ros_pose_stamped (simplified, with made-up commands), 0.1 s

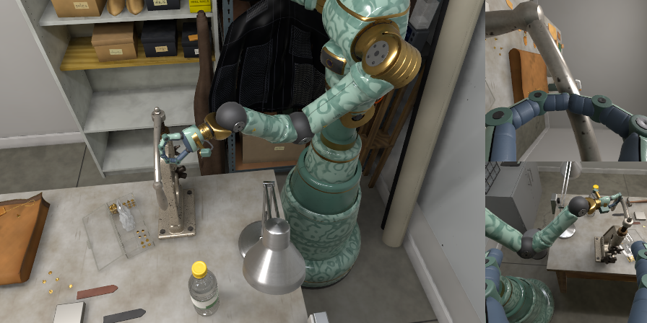R 358 -90 562, 0 87 -50, 100 2 5, 83, tips 0 -50 96, 0 49 97. L 559 256 296, 93 34 -17, 23 -15 96, 0, tips 0 6 84, 0 -2 85. Camera 489 750 832, -13 -64 -76, -98 20 1
right_pose: {position: {x: 0.3582, y: -0.0895, z: 0.5618}, orientation: {x: -0.597, y: -0.627, z: -0.363, w: 0.344}}
right_gripper: {position: 0.0832}
right_thumb: {thumb_x: 0.0000, thumb_y: -0.0495, thumb_z: 0.0964}
right_index: {index_x: 0.0000, index_y: 0.0490, index_z: 0.0969}
left_pose: {position: {x: 0.5590, y: 0.2565, z: 0.2958}, orientation: {x: 0.506, y: 0.573, z: 0.566, w: 0.308}}
left_gripper: {position: 0.0000}
left_thumb: {thumb_x: 0.0000, thumb_y: 0.0057, thumb_z: 0.0836}
left_index: {index_x: 0.0000, index_y: -0.0019, index_z: 0.0849}

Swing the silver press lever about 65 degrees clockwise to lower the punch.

right_pose: {position: {x: 0.3580, y: -0.0898, z: 0.5619}, orientation: {x: -0.597, y: -0.627, z: -0.363, w: 0.343}}
left_pose: {position: {x: 0.5740, y: 0.2563, z: 0.2958}, orientation: {x: 0.528, y: 0.553, z: 0.554, w: 0.329}}
left_thumb: {thumb_x: 0.0000, thumb_y: 0.0044, thumb_z: 0.0830}
left_index: {index_x: 0.0000, index_y: 0.0011, index_z: 0.0830}
